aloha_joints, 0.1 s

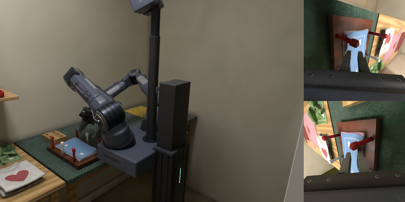R joints 13 69 42 98 -40 21 -139, 460 108 99, 1 71 -70, 0 -70 -71, 16. L joints -12 69 34 115 -67 94 104, 299 110 99, 1 71 -71, 0 71 71, 16. Torso joints 572. Base. Camera -708 885 680, 59 -76 -27, -78 -62 4
[-0.210, 1.210, 0.596, 2.013, -1.178, 1.638, 1.812, 0.14, 0.225, 1.213, 0.725, 1.702, -0.690, 0.372, -2.427, 0.14, 0.572, 0.000, 0.000, 0.000]

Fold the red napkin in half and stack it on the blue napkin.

[-0.218, 1.215, 0.618, 1.998, -1.164, 1.660, 1.814, 0.14, 0.244, 1.198, 0.738, 1.714, -0.686, 0.384, -2.434, 0.14, 0.573, 0.000, 0.000, 0.000]
